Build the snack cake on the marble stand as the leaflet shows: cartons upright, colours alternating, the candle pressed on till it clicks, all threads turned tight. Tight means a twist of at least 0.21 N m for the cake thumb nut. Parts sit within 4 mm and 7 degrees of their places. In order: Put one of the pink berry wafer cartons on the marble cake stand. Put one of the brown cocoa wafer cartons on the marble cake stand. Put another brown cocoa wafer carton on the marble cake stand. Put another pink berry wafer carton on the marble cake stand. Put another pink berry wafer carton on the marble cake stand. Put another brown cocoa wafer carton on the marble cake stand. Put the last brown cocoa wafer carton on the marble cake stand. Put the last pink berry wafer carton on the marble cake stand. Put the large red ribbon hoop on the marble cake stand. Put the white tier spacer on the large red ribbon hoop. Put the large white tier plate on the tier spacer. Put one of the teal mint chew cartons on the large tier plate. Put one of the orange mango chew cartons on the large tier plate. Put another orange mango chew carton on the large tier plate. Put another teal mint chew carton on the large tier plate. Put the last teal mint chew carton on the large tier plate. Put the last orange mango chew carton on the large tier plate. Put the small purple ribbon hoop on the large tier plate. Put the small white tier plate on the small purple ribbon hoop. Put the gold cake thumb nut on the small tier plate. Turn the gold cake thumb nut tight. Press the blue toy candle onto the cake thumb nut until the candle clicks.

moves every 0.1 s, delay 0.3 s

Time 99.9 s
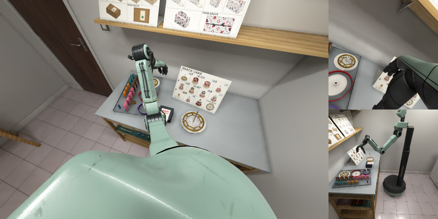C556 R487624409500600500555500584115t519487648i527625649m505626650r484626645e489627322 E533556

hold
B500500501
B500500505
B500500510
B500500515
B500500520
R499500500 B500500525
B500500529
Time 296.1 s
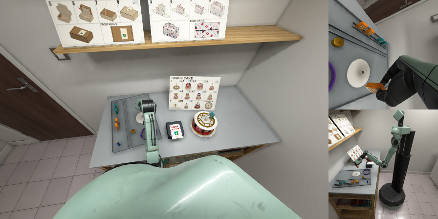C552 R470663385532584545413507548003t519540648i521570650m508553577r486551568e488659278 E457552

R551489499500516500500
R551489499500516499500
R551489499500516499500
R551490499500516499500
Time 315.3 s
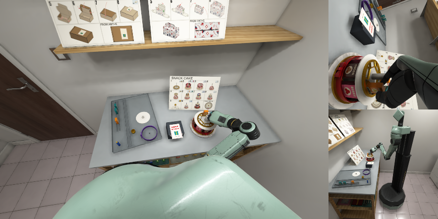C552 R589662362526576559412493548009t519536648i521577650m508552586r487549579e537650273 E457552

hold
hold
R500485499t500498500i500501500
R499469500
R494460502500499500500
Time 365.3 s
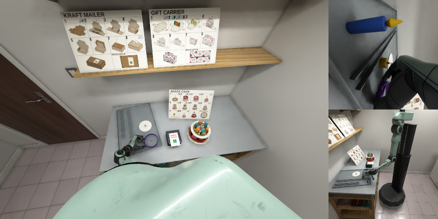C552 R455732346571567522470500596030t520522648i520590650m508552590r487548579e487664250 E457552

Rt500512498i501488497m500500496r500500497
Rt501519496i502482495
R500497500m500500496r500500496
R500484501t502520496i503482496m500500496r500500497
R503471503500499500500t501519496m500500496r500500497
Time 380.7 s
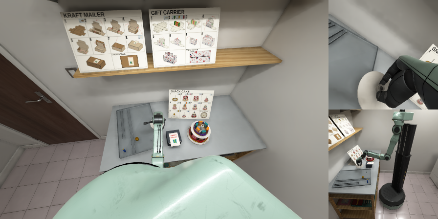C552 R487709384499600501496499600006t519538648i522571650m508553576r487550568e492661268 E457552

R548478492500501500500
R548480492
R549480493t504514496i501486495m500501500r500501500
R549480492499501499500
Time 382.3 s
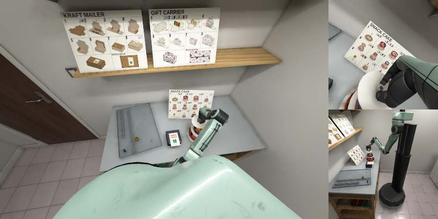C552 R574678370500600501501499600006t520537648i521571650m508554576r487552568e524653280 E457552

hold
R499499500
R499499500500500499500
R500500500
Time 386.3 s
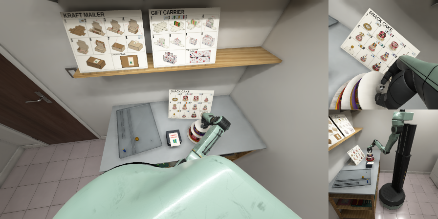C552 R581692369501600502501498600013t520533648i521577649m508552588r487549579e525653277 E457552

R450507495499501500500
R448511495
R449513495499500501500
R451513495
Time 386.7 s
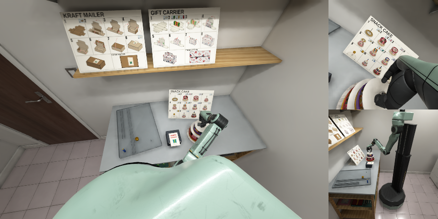C552 R571685368501600503501497600023t520527649i520586650m508552589r487549580e520655275 E457552

R451514495
R449514495
R449514496
R449514496500500501500
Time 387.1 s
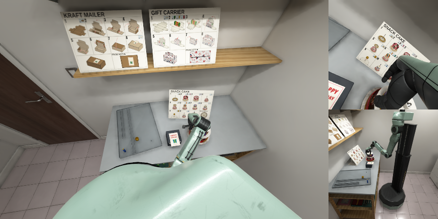C552 R549690366501600501502499600025t519525649i520587650m508552590r487549580e507661267 E457552

R450514495
R450514495
R450514495500500501500
R450514495
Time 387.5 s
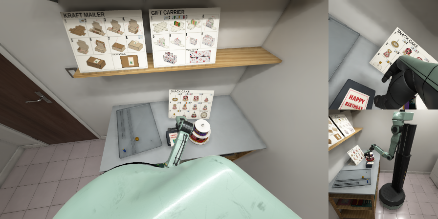C552 R526696363501600501503499600025t519525649i520587650m508552590r487549580e498663257 E457552

R450515495
R450515495500500501500
R450514496
R450514495
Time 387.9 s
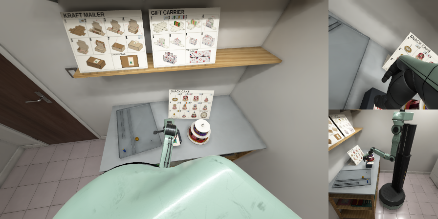C552 R504703361501600501503499600025t519525649i520587650m508552590r487549580e493664248 E457552

R450515495500500501500
R450515495
R450513496500500501500
R450513496
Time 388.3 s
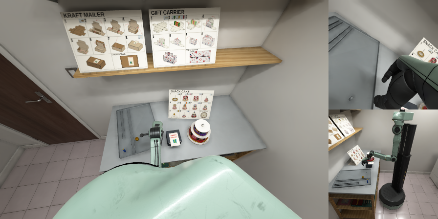C552 R481709359501600501503499600025t519525649i520587650m508552590r487549580e493664244 E457552

R451514495
R453513495
R459511496
R467509497
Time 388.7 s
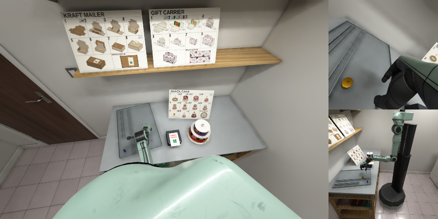C552 R459716357501600500504500600025t519525649i520587650m508552590r487549580e492664246 E457552

R482504498
R495501499
hold
hold
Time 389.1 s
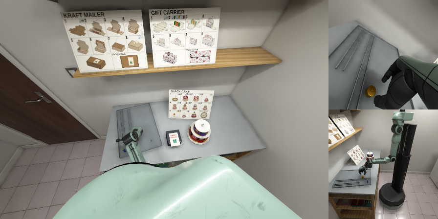C552 R441721355501600500504500600025t519525649i520587650m508552590r487549580e489664251 E457552

R500513500
R500525501
R500524501500501501500
R500517500500501501500
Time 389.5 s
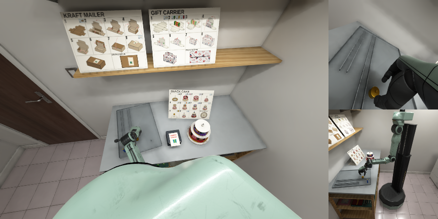C552 R439721355500600500504500600025t519525649i520587650m508552590r487549580e488664251 E457552

R500509499
hold
R500500500
hold
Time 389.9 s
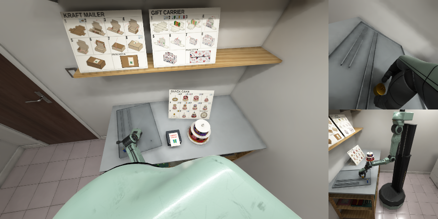C552 R439731355499600500504500600026t519525649i520587650m508552590r487549580e488664252 E457552

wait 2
Rt500505500i500495500
Rt500507500i500494500
Ri501494500
Rt500505500i501493500
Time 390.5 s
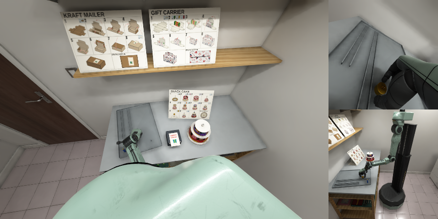C552 R439731355499600500504500600026t519525649i520587650m508552590r487549580e488664252 E457552

Rt500504500i501494500
Rt500500499i500498500
Rt500504499i500495499m500500499r500500499
Rt501508498i501491497m500500496r500500496
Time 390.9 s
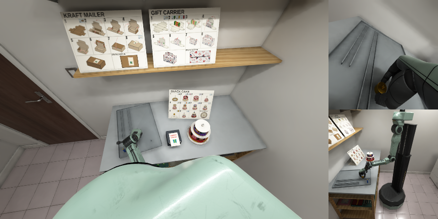C552 R439731355499600500504500600015t520532649i521580651m508552590r487549580e488664252 E457552

Rt501511498i502490497
Rm500500496r500500496
R502493500t501512498i501490498m500500496r500500497
R506480501t501511498m500500496r500500497
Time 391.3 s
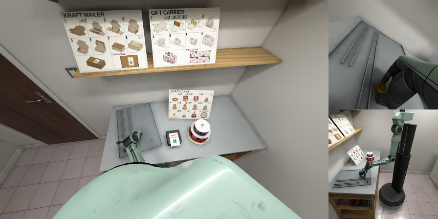C552 R439731355499600500504500600014t520532649i521578650m508552588r487549578e488664252 E457552

R518474502500499500500m500500496r500501497
R534476503500498500500
R545479503500497500500m500500496r500501497
R548480505500497500500
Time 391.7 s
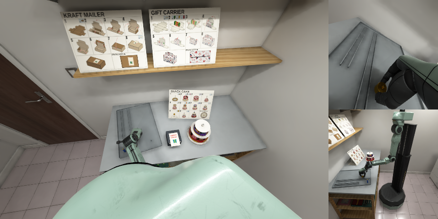C552 R441727355499600500504500600013t520533649i521578650m508552583r487549573e489664251 E457552

R549482505500497499500m500501497r500501497
R549482505500497499500
R549483504500498499500
R549483505500498499500m500501499r500501499
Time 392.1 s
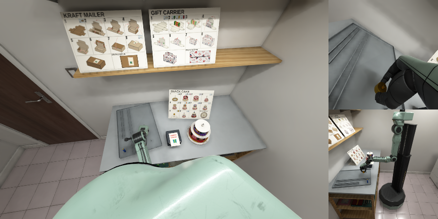C552 R458717357499600500500500600013t520533649i520578650m508552578r487550570e492664246 E457552

R549483505500497499500
R549482505500497499500
R549483505500498499500
R549483505500498499500
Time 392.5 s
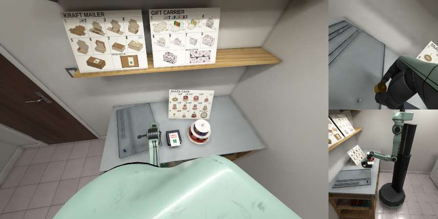C552 R480710359499600500496500600014t520533649i520578650m508554576r487551568e493664244 E457552

R549484505499497500500
R550484505499497500500
R550484505500497499500
R550484505500497499500
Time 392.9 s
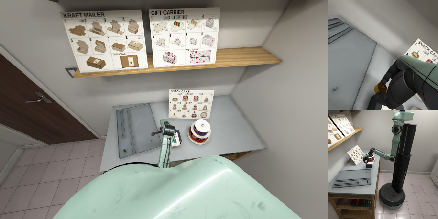C552 R502702361499600501491499600014t520533649i520578650m508554576r487552567e494664249 E457552

R549485505
R550484505500498499500
R550485505500497499500
R550485505499497500500
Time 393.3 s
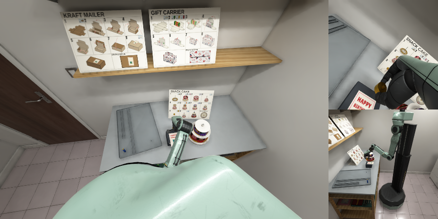C552 R524695363499600501486499599014t520533649i520578650m508554576r487552567e499663259 E457552

R550486505499497500500
R550486505500497499500
R549487504500498499500
R548488504500498500500
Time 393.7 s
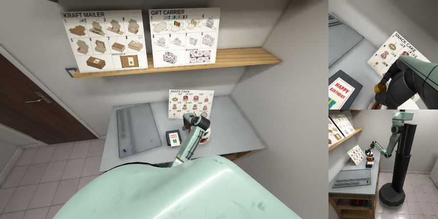C552 R547688365499600501482499598014t520533649i520578650m508554576r487552567e511659270 E457552

R545491504500497500500
R538496504
R526500502500499499500
R511500501
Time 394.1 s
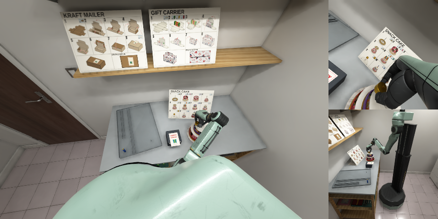C552 R569683368499600500478499598014t520533649i520578650m508554576r487552567e525652279 E457552

hold
hold
hold
hold
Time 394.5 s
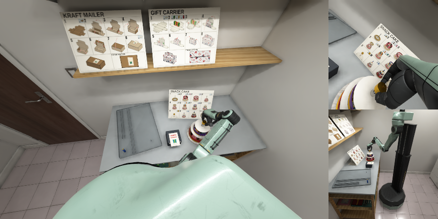C552 R580682369498600500475499597014t520533649i520578650m508554576r487552567e533647283 E457552

R500504499501500500500
R499508499502500500500
R499509499
R500508499
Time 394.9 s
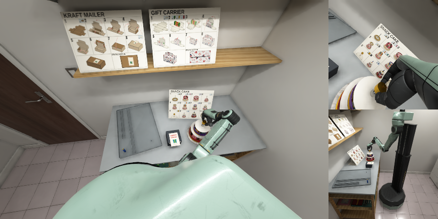C552 R581682369499600500475499597014t520533649i520578650m508554576r487552567e533647283 E457552

R500507499
R500505500
R500503500
hold
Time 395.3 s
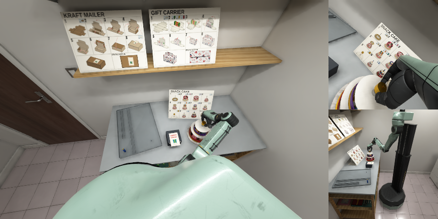C552 R581685369499600502475498597014t520533649i520578650m508554576r487552567e533648282 E457552

hold
R500501501500516500500
R500501501499532501500
R499501500500536501500
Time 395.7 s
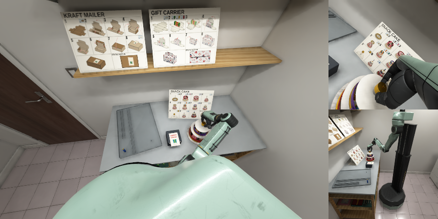C552 R581686369499600502475498597014t520533649i520578650m508554576r487552567e532649282 E457552

R500501500500535500500
R500501500500534500500
R500501501500533500500
R500501501500533500500
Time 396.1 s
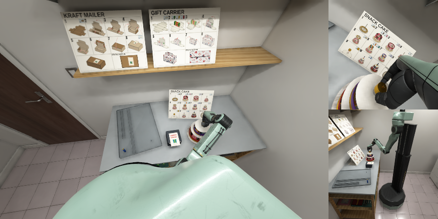C552 R581687369498600502513498599014t519533649i521577650m508554576r487552567e525653278 E457552

R499501501499534500500
R499501501499533500500
R500501501500523500500
R500500501500510499500
